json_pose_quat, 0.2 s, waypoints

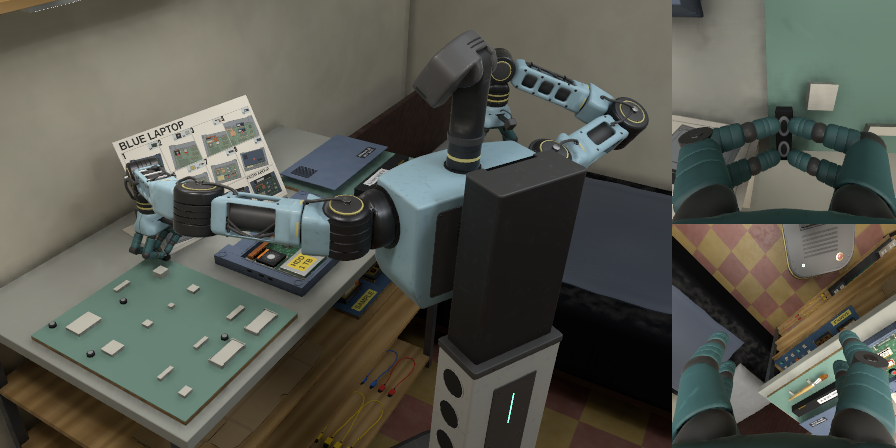R 301 -291 1043, 0 0 -100, 20 98 0, 112, tips 19 -66 131, 19 66 131, -19 66 131, -19 -66 131. L 552 474 851, 0 0 -100, -51 86 0, 6, tips 19 11 108, 19 -11 108, -19 -11 109, -19 11 109. Base. Camera -770 718 1740, 74 -41 -53, -48 -88 0
{"right": {"position": [0.301, -0.291, 1.043], "rotation": [0.000, -0.099, -0.995, 0.000], "gripper": 0.112, "thumb": [0.019, -0.066, 0.131], "index": [0.019, 0.066, 0.131], "middle": [-0.019, 0.066, 0.131], "ring": [-0.019, -0.066, 0.131]}, "left": {"position": [0.552, 0.474, 0.851], "rotation": [0.000, 0.262, -0.965, 0.001], "gripper": 0.006, "thumb": [0.019, 0.011, 0.108], "index": [0.019, -0.011, 0.108], "middle": [-0.019, -0.011, 0.109], "ring": [-0.019, 0.011, 0.109]}, "base": [0.000, 0.000, 0.000]}

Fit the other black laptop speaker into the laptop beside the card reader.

{"right": {"position": [0.300, -0.291, 1.043]}, "left": {"position": [0.540, 0.415, 0.869], "rotation": [0.001, 0.190, -0.982, 0.001], "gripper": 0.000, "thumb": [0.019, 0.006, 0.105], "index": [0.019, -0.004, 0.104], "middle": [-0.019, -0.003, 0.104], "ring": [-0.019, 0.003, 0.104]}}
